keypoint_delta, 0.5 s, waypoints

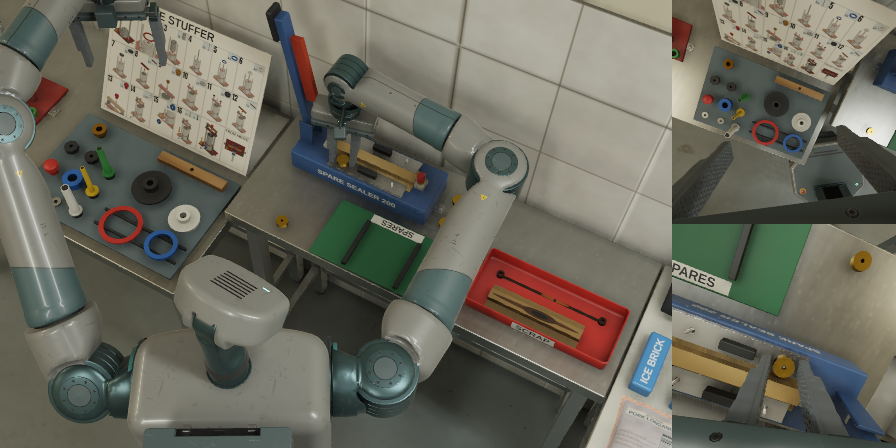R -10 1544 1144, -4 100 2, -96 -4 28, 33. L -417 1255 1168, 0 100 0, 100 0 1, 128. Base. Camera 2447, -1 85 53, 100 2 0

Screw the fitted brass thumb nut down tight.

R500500500477498560520502441 B500500500
